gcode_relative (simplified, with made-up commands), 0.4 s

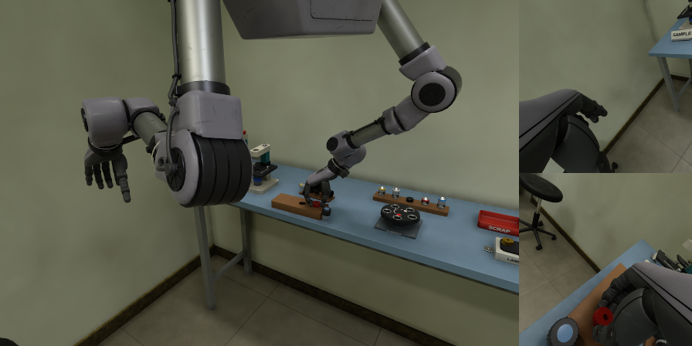R 159 -282 44, 0 0 -100, 91 42 0, 21, tips 14 30 124, 22 65 125, 5 66 125, -11 40 61, -27 38 55. L 331 301 256, 0 -1 -100, -99 14 -1, 96, tips 15 12 123, 26 -105 124, 5 -106 125, -16 -106 122, -40 -102 103. Base. Camera -405 537 561, 67 -64 -37, -71 -71 -4

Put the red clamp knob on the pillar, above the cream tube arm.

T1 G91 G1 X15.5 Y-3.5 Z19.0 A0.0 B0.0 C3.4 S5.9
T1 M100 (thumb) -0.7 -6.7 5.9
T1 M100 (index) 0.9 3.5 1.5
T1 M100 (middle) 0.0 2.9 1.8
T1 M100 (ring) -0.1 1.0 -2.8
T1 M100 (little) 0.0 1.0 -2.3
